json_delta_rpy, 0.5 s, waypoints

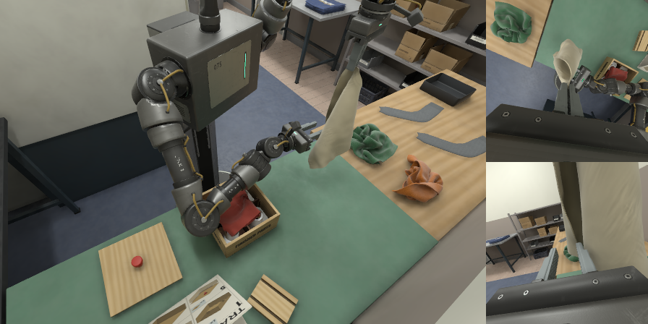R 446 112 1070, 38 92 0, 92 -38 1, 35. L 479 97 1328, 0 0 -100, -13 -99 0, 2. Base. Camera 614 -568 1639, -37 52 -77, 79 62 4

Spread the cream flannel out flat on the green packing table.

{"right": {"position": {"x": 3.9, "y": -2.1, "z": -0.4}, "rotation": {"roll": 0.0, "pitch": 0.0, "yaw": 0.1}}, "left": {"position": {"x": 0.4, "y": -0.1, "z": 0.4}, "rotation": {"roll": 0.0, "pitch": 0.0, "yaw": 13.4}, "grip": 0.00}, "base": {"forward": 0.0, "left": 0.0, "turn_left": 0.1}}
